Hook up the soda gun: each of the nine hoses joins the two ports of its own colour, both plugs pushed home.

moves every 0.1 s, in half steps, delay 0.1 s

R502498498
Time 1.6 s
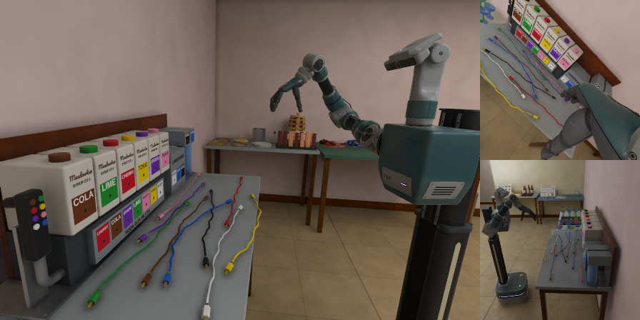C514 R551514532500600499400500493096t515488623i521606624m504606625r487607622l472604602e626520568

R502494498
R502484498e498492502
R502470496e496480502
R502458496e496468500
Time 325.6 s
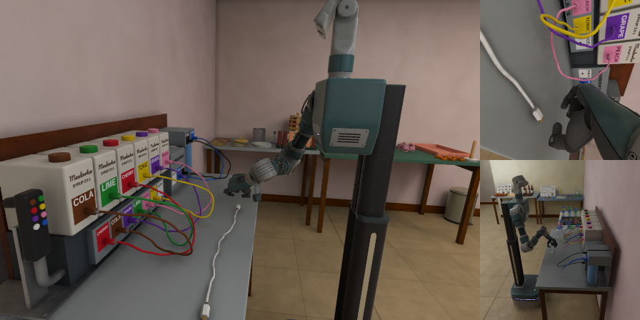C514 R502607508507576565401499512017t517525607i517569608m506544574r490540566l479539559e562577546

R501550504499500498500e542516486
R501548502
R500538500498500501500
R500524500
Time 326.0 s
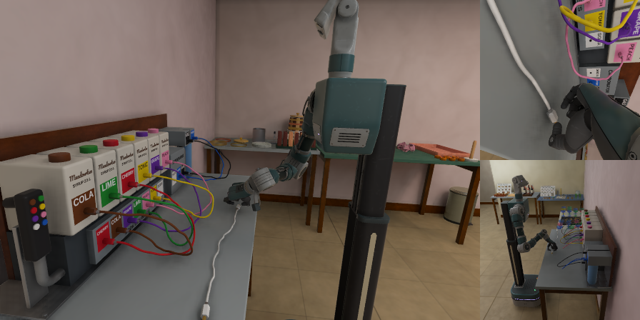C514 R502617509509576564401500513017t517525607i517569608m506544574r490540566l479539559e568580543

R502516499
hold
hold
hold
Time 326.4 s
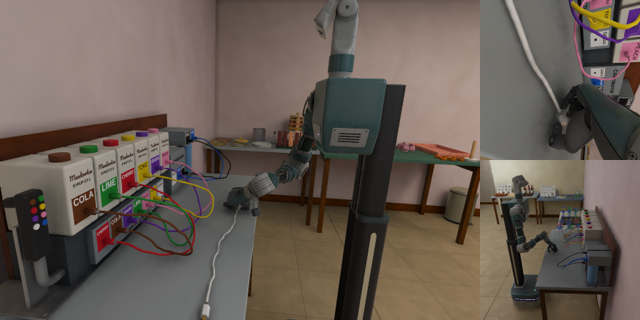C514 R502621509508576564401500513017t517525607i517569608m506544574r490540566l479539559e569580543

R502500499t501504500i501495500
R502502499
Ri500495500
Rt500503500i500495500
Ri500495500
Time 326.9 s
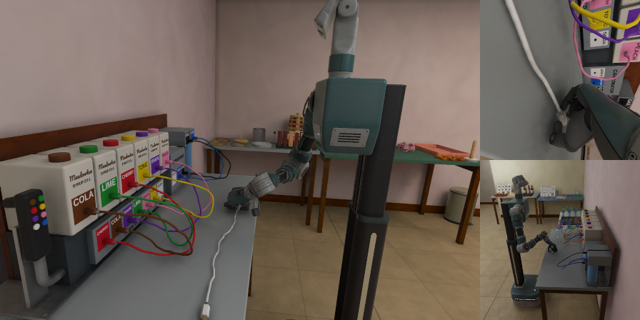C514 R502621509508577564401500513011t517528606i518564608m506544574r490540566l479539559e569580543

Rt500502500i500495500
Rt501503500i501495500
Rt500499500i500499500
Rt501507496i501493496m500500499r500500498l500500499
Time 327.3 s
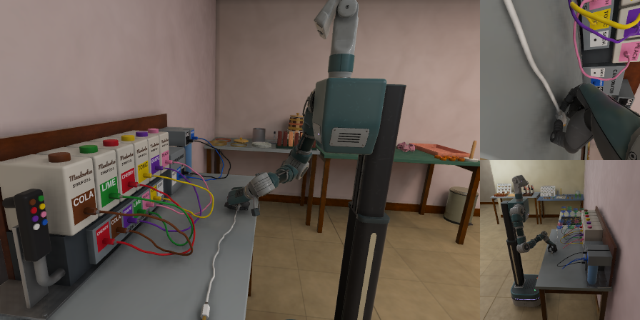C514 R502620509508577564401500513007t517530607i518560608m506544574r490540566l479539559e569580543

Rt502514493i503487492m500500497r500500497l501500497
Rt503519490i504482489r500500497
Ri503483490m500500497r500500497l501501497
Rt502519491i503482490m500500497r500500497
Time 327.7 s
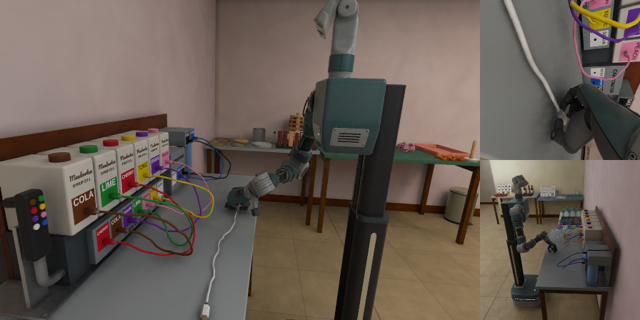C514 R502621509508577564401500513003t518533605i519559606m506544571r490540563l479539557e569580543

Rt501517492i503484491m500500497r500500497l500500498
Rt502518490i504482489m500500497r500500497l500500498
Rm500500497l500500498
Rm500500497r500501497l500501498
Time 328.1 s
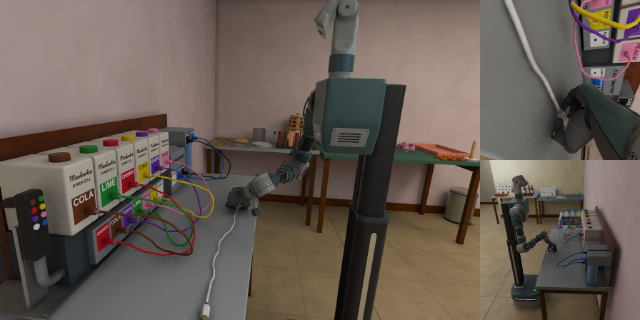C514 R502621509508577564401500512003t518534605i518559607m507544567r490540560l479540554e569580543

Ri504481488m500500497l500501498
hold
R502498499m500501498r499501499l500501499
R502486499
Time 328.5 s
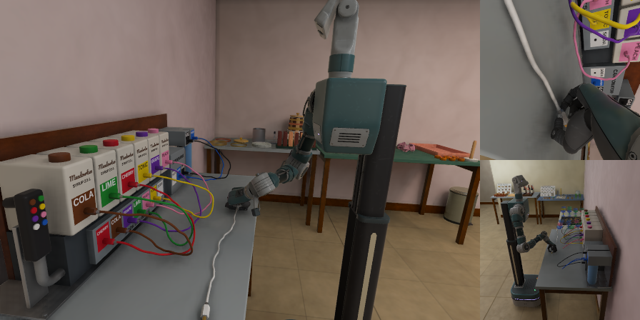C514 R502621509508577564401500512003t518534606i519559607m507544564r490541557l478541552e569580543

R500470500t501516492i503483490r500501499l500501499
R496452506502494499500t500511494i502487493m500501499r500501499
R491442514505488496500t499507496i501491495m500501498r500501499l500501499
R481450529505478492500m500500499r500501499
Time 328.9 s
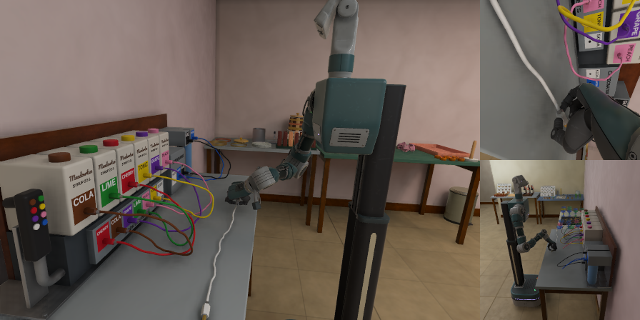C514 R501611511506575565400501508004t518534606i518559608m506545562r490542556l478542551e567578546

R473462542506468489500r500501499e486456565
R471470548508466488500t500508496i502490494m500500501e491448572
R471472548508466488500t500510495i502488493
R472472545506466489500t501512494i503486492
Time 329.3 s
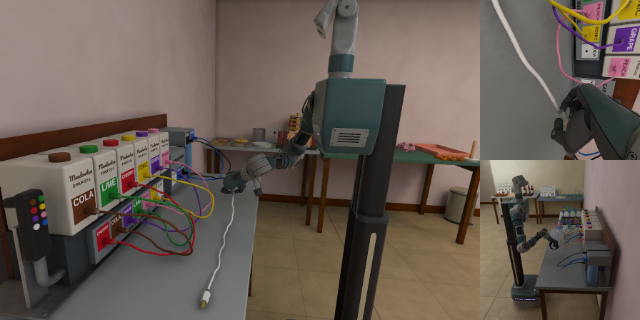C514 R494604521496572570402510484004t518533606i518559607m507545562r490543555l478543550e565568560

R473472547506464489500t500510494i502488493
R473472547506464489500t501512493i503486492
R471470548506466489500t501514492i504485490
R471472548506466489500t501516491i504483489
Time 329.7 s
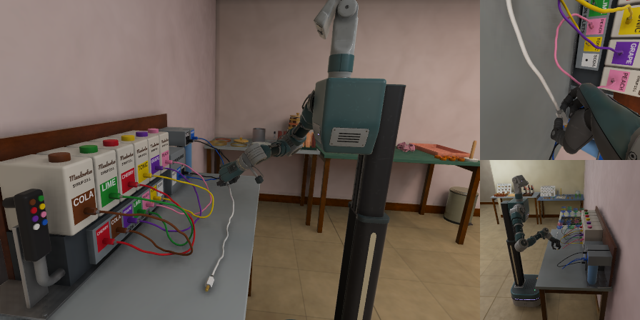C514 R487598532483569570411520459004t518533606i518559607m506545562r490543555l478543550e566554573

R470474546508466488500t501518490i504481488
R466482539508466488500
R458492531506466489500
R451500523506464489500
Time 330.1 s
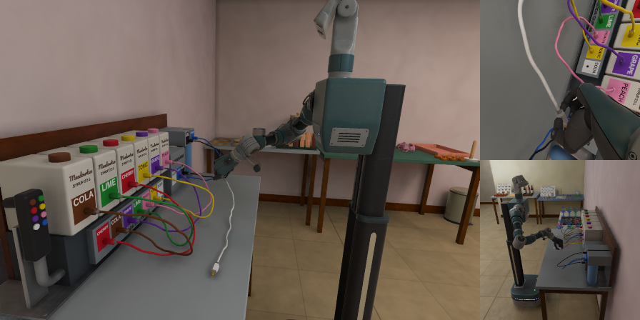C514 R477595541469567568429531437003t518533606i519558608m506545562r490543555l478543550e567543580

R448508516506464489500
R445510513506466489500
R445510513506466489500
R445510513508464488500
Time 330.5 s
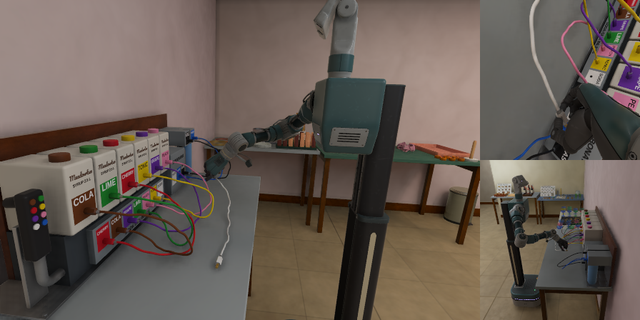C514 R466597544459566563448539424003t518533606i519558608m506545562r490543555l478543550e561540580

R445510513509464490500
R445510513506466489500
R445512513506466489500
R437514515508464488500t500516491i503483489
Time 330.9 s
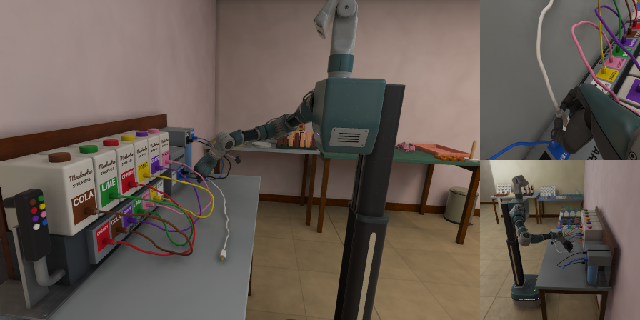C514 R453600547449567554472547416003t518533606i519558608m506545562r490543555l478543550e552539578

R433518515507468491500t500515492i503484490
R433522511504478494500t499512494i502486492
R443524507503488497500t500511494i502488492
R456518504501492497500t500512493i501486491
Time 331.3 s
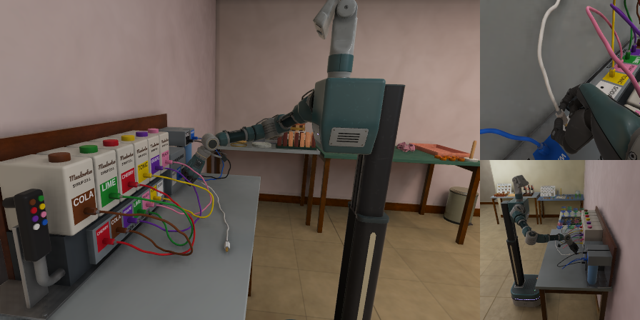C514 R438605550444568548489551415003t517534606i521559608m506545562r490543555l478543550e540540571

R471512503502496499500t501514492i500485490
R487506501t501513493i500486491
Rt501508496i498490494m500500499r499501500
Rt501507497i500491495
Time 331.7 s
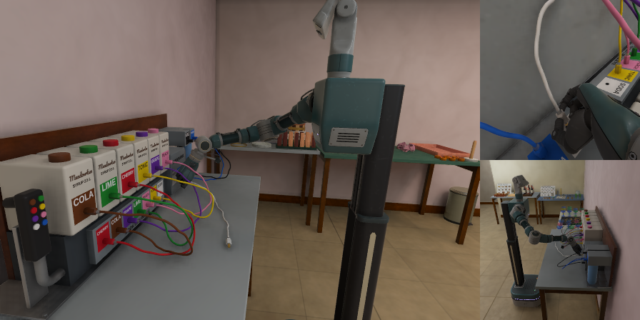C514 R433607551444568547491552415004t518533606i518559608m507545562r490543555l478543550e537541568

hold
Rm500500501
R501498497
R497496497500500496500
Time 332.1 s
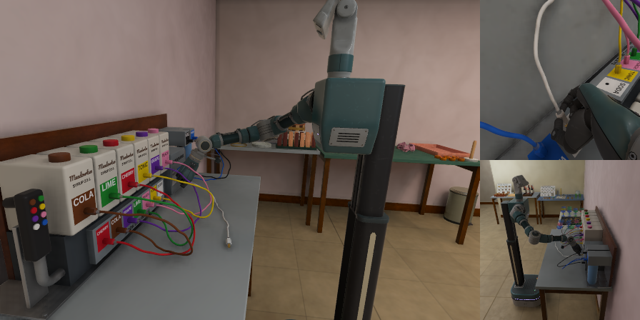C514 R433607551444568547491552415004t518533607i518559608m506545563r489543555l478543550e537541568

R494496496
R492496497
R494498500499500498500
R492498501500498500500
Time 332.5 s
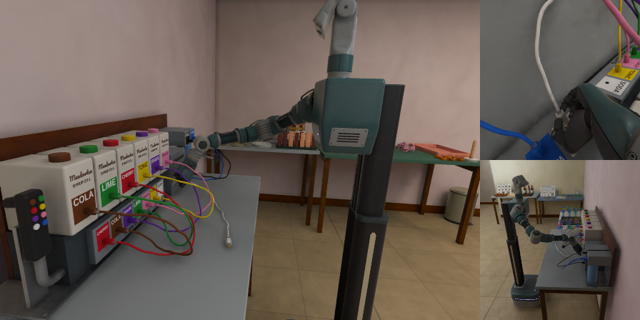C514 R432606551445569547492552415004t518533607i518559608m506545563r489543555l478543550e534541566

R493496498501494508500
R495494498501490515500e510498509
R496492500503490518500t500510495i502489494l501499501
R491492499504488522500t501512493i503487492
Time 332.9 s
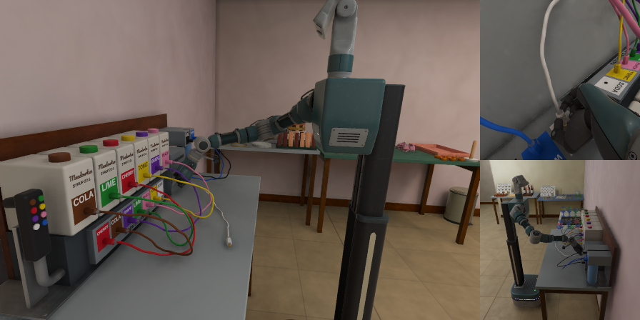C514 R430606551435562544493552415004t518533606i518559608m506545563r489543555l478542551e536541568

R489494500503486525500t500514492i503485490
R489492500502488521500t501517491i504482489
Rt500518490i504481487
R497492499501498504500i503481487
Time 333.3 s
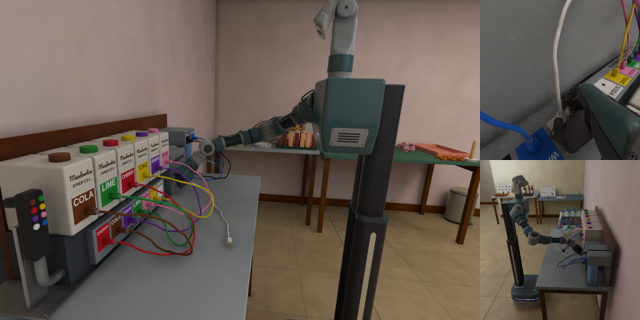C514 R428606551427555540493552415004t519533606i518559608m506545563r489544556l478542551e540542569

hold
hold
R492490501
R487490501
